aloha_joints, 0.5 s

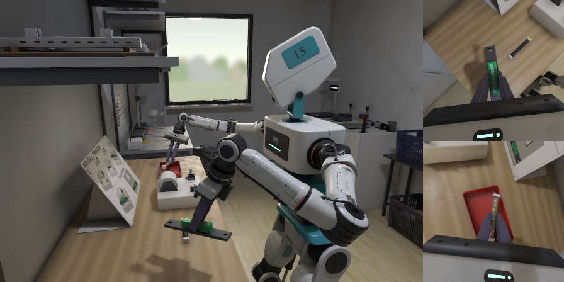R joints 55 70 -38 75 -92 84 -65, 539 -502 69, 36 23 -90, 85 -48 22, 16. L joints 71 58 -45 102 -95 96 1, 519 281 151, 32 -25 -91, -62 -78 0, 25. Torso joints 360. Base. Camera 629 961 580, -22 -94 -26, -97 23 -1
[1.237, 1.010, -0.786, 1.786, -1.655, 1.673, 0.011, 0.20, 0.965, 1.225, -0.662, 1.307, -1.603, 1.464, -1.127, 0.12, 0.360, 0.000, 0.000, 0.000]

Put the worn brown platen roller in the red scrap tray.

[1.238, 1.010, -0.786, 1.786, -1.654, 1.673, 0.011, 0.00, 0.941, 1.231, -0.665, 1.314, -1.600, 1.437, -1.128, 0.00, 0.360, 0.000, 0.000, 0.000]
